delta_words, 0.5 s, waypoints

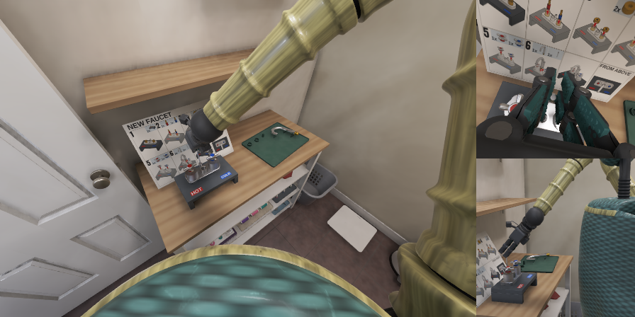R -169 407 471, -39 75 54, 81 -1 59, 12. Base. Head 3 46. Camera 616, 0 72 70, 100 0 0

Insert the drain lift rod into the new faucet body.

R left 1 down 25 tipaway 0 close 4 B500500500
